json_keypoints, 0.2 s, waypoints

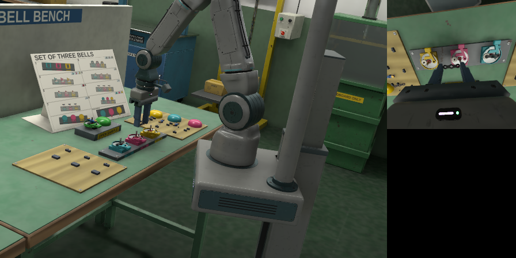R 375 -178 76, 0 -1 -100, 43 90 -1, 42. Base. Camera 226 1330 595, -2 -95 -32, -99 -3 15
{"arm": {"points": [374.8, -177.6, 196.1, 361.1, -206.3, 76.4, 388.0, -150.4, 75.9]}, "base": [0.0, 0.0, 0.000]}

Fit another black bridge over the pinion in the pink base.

{"arm": {"points": [384.1, -156.3, 186.2, 372.5, -180.2, 66.1, 395.3, -132.0, 66.2]}}
